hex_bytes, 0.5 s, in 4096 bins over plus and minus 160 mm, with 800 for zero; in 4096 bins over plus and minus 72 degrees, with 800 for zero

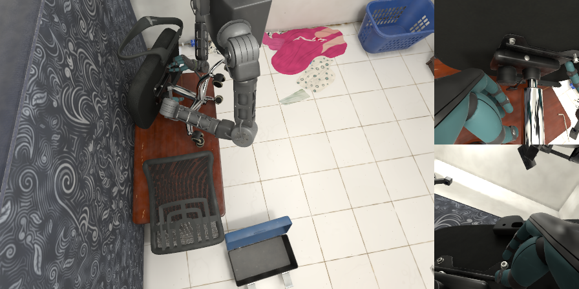R -242 1156 863, -90 -8 -42, 9 -100 -1, 10, tips 15 29 125, 16 64 126, 7 44 68, -10 41 60. L -190 1173 676, 53 62 58, 82 -55 -17, 22, tips 15 -29 124, 21 -66 126, 4 -66 125, -12 -66 122. Base. Camera 1839, 1 94 34, 100 -1 0

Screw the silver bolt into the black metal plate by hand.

8058007FD800800800E4B7FF80F8068008008007FD81383180180182B800800800800800800C49800800800800800800800800800800800800800800800
